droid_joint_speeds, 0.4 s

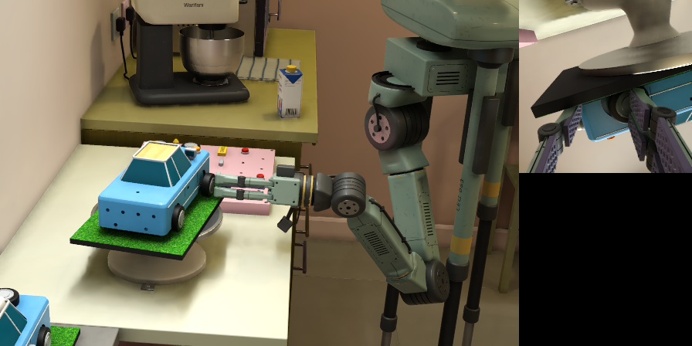R joints -110 25 68 139 -79 -57 38, 664 150 983, 94 -35 2, 33 91 26, 49. Torso joints 612. Base. Camera 1087 1668 1662, -29 -88 -38, -96 29 5

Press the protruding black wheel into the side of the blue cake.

[0.21, 0.33, -0.18, -0.31, -0.58, -0.09, 0.28, 0.59, -0.001, 0.000, 0.000, 0.000]
